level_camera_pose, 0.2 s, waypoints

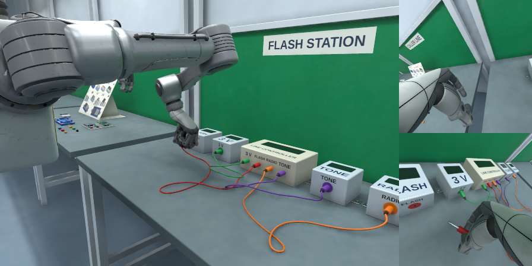R -65 312 993, -27 95 15, 89 30 -34, 0, tips 18 41 121, 19 63 122, 7 48 68, -11 46 60. L -306 123 1179, 5 100 -2, -16 -1 -99, 9, tips 17 -33 122, 18 -69 124, 7 -47 80, -11 -43 71. Base. Camera 376, 0 25 97, 100 0 0
R484578498473595515589530466000t500500500i500500500m500500500r500500500 L424531545505600498484499401009t500500500i500500500m500500500r500500500 B500500500

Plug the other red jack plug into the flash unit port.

R477578506471591529572541443000t504533481i508468476 L423531545505600498484499401009t501500500
